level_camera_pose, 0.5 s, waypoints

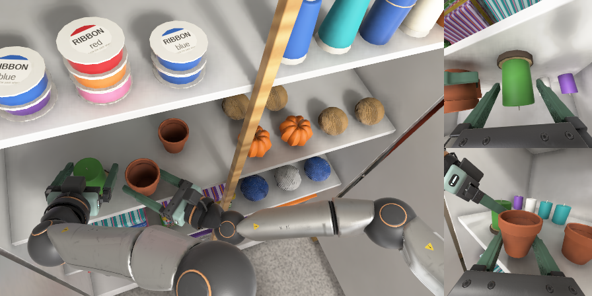R -110 682 306, -86 14 49, 49 -1 87, 53. L -203 664 316, -3 57 82, -100 -1 -3, 80. Camera 1578, 9 86 50, 99 -11 0
R473670327414514549549499587053 L449666329497557582400499497080

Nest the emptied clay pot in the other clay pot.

R473670327414514549549499587043 L451658318499556583400499499080
